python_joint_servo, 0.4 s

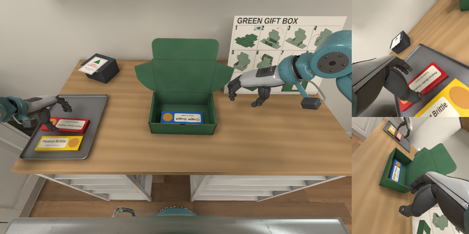R joints 50 56 -37 120 75 -75 -14, 451 -214 151, 13 -7 -99, 48 88 0, 50, tips 16 14 124, 21 79 125, 4 79 125. L joints 65 86 -81 111 57 -37 36, 450 421 49, 2 0 -100, -100 9 -2, 72, tips 15 -3 124, 21 -90 125, 4 -90 125. Torso joints 344. Base. Head 0 54. Camera 128 0 510, 58 0 -81, 0 -100 0
right.servo_j([0.867, 0.972, -0.639, 2.101, 1.304, -1.302, -0.245])
right.gripper.move(0.050)
right.move_thumb(0.016, 0.014, 0.124)
right.move_index(0.021, 0.079, 0.125)
right.move_middle(0.004, 0.079, 0.125)
left.servo_j([1.130, 1.500, -1.421, 1.944, 0.992, -0.637, 0.630])
left.gripper.move(0.072)
left.move_thumb(0.015, -0.003, 0.124)
left.move_index(0.021, -0.090, 0.125)
left.move_middle(0.004, -0.090, 0.125)
torso.move(0.344)
base.move(0.000, 0.000, 0.000)
head.move(0.000, 0.950)

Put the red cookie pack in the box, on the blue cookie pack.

right.move_middle(0.004, 0.080, 0.125)
left.servo_j([1.066, 1.458, -1.449, 1.895, 0.881, -0.573, 0.721])
left.gripper.move(0.071)
